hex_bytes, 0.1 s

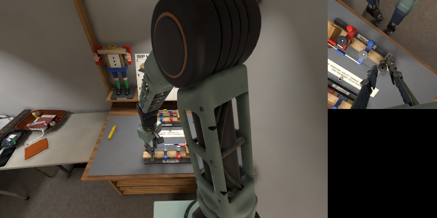R -62 602 344, 0 100 -1, -62 -1 -79, 32. Base. Camera 1587, 0 68 73, 100 0 0

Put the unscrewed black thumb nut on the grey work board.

8008008008007FE7F5FF2800800800
